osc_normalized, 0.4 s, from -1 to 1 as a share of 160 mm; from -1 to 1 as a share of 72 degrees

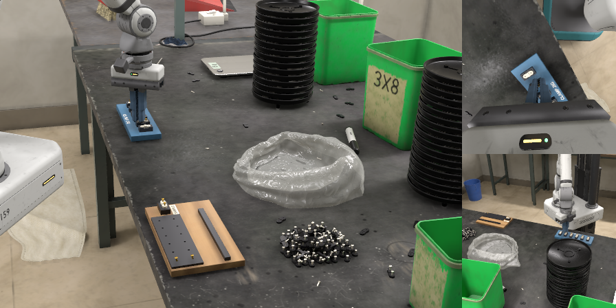R 280 333 804, 0 0 -100, -99 -12 0, 4. Camera 919 -1003 1385, -27 87 -42, 95 31 3

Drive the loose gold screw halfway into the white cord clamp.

[0.000, 0.000, -0.013, 0.000, 0.000, -0.027, 0.99]
